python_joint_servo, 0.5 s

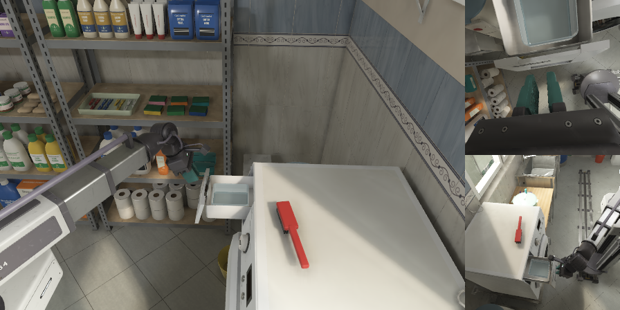R joints -61 110 110 -21 -78 62, 428 541 1151, 41 1 -91, 1 -100 0, 16. Torso joints 848. Base. Camera 603 -266 1869, -4 79 -61, 100 5 0
arm.servo_j([-1.059, 0.110, 0.110, -0.369, -1.364, 1.085])
arm.gripper.move(0.016)
torso.move(0.848)
base.move(0.000, 0.000, 0.000)

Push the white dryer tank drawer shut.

arm.servo_j([-1.060, 0.109, 0.109, -0.366, -1.367, 1.085])
torso.move(0.831)
